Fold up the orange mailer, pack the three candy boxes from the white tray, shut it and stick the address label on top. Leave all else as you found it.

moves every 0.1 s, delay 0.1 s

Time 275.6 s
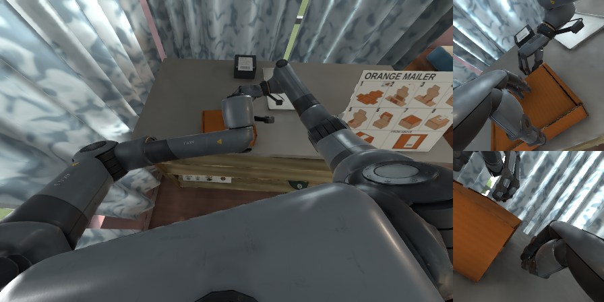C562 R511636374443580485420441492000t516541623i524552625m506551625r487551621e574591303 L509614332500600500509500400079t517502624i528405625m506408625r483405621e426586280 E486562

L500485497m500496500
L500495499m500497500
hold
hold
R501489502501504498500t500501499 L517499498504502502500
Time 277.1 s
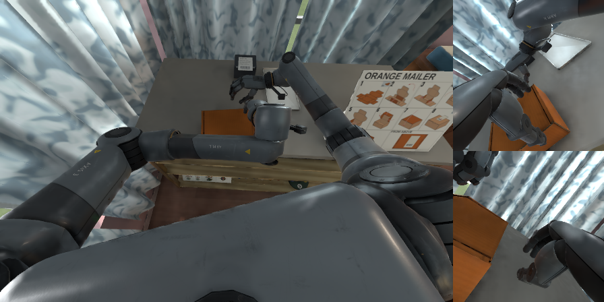C562 R512625377445584497416445504031t517523624i526570625m506571625r485570621e585592297 L526610330494599515501515401081t517502624i528405625m506404625r483405621e440581286 E486562

B500500503
B501500513
B503500528
R498500500500499500500 L498500500 B504500543
L497500501 B505500555
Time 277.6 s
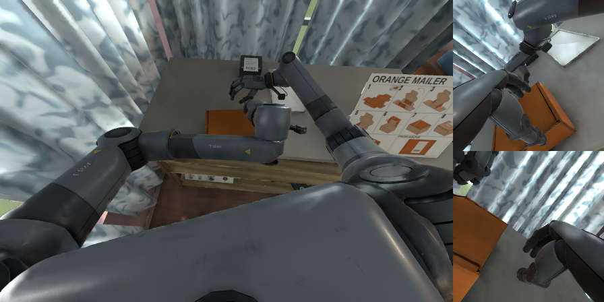C562 R511625377445584497416445503031t517523624i526570625m506571625r485570621e585592297 L526610330493599515501515401081t517502624i528405625m506404625r483405621e440581286 E486562

R497500500 B506500564
L499499500 B506500571
B506501575
B507501576
L499500499 B507501573
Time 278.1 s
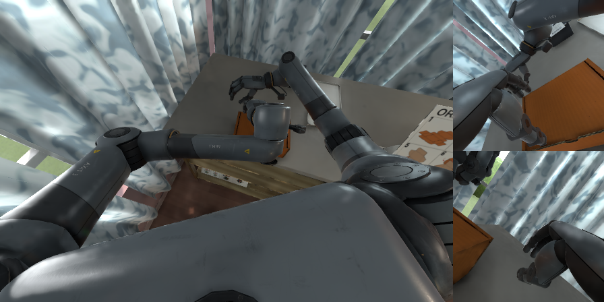C562 R511625377445584497416445503031t517523624i526570625m506571625r485570621e585592297 L526609330494599515501515401081t517502624i528405625m506404625r483405621e440581286 E486562

R499500500 B506500568
B505500560
R501499499 B505500550
B504500538
R502500500 L501500500 B502500524
